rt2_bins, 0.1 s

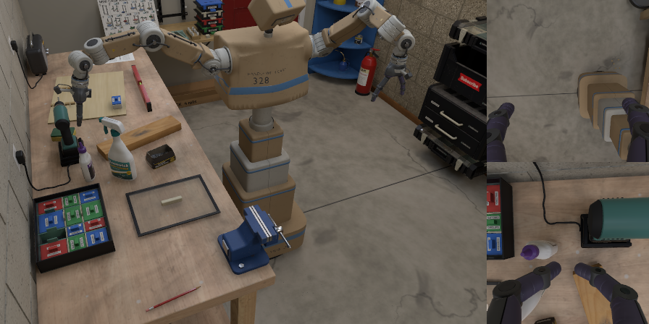R 110 -841 1102, 5 -24 -97, -100 5 -7, 15, tips 0 -16 146, 0 16 146. L 439 357 1148, 0 0 -100, 0 -100 0, 126, tips 0 75 146, 0 -74 147. Base. Camera 1542 -784 1965, -71 32 -63, 39 92 2

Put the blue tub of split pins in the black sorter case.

0 128 128 128 128 128 128 224 128 128 128 128 128 128 128 128 128 128 128 128 0 128 128 128 128 128 128 106 138 128
